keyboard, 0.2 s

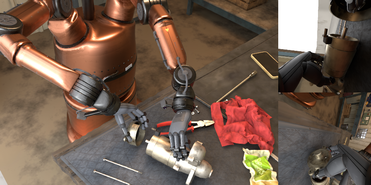R -9 701 562, 45 75 -49, 51 24 83, 60, tips 11 4 106, 20 83 106, 2 70 105, -11 74 102. L 129 692 483, 30 79 -54, 50 36 79, 49, tips 10 -9 104, 17 -72 105, 3 -69 105, -10 -66 102. Camera 750, 0 69 72, 100 0 0

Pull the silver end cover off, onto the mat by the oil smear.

R> a1 s1 i1 l1 x15 L> r2 w1 x15 thumb -1 4 0 index 0 -3 0 middle 1 0 0
